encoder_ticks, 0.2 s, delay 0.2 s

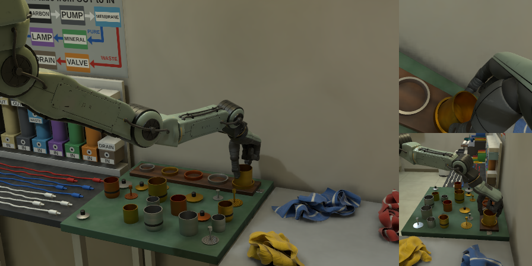R joints 6 51 35 12 -51 -20, 871 -32 71, 0 0 -100, 99 16 0, 35, tips 20 19 148, 19 92 150, 8 54 76, -14 52 67. Torso joints 672. Base. Camera -595 -1107 895, 71 61 -36, 64 -77 -4
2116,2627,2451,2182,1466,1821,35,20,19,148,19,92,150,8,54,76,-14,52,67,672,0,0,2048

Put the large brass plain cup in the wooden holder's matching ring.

2116,2631,2437,2184,1476,1818,21,20,20,148,19,91,150,8,54,75,-14,51,67,672,0,0,2048
